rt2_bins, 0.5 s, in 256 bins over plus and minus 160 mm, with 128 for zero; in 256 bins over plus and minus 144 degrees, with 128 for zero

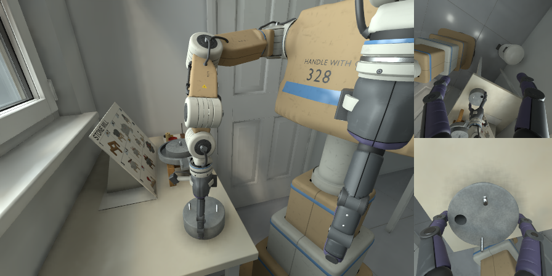R 412 -140 38, 0 -1 -100, -58 -81 1, 123, tips 0 -69 146, 0 70 147. L 369 161 297, 0 0 -100, 95 30 0, 126, tips 0 73 146, 0 -72 147. Base. Camera 601 226 469, -45 -79 -42, -86 51 -3

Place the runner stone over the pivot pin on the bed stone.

0 129 128 134 128 128 128 47 128 153 129 128 92 125 128 128 128 128 128 128 0 128 128 128 128 128 128 128 128 128
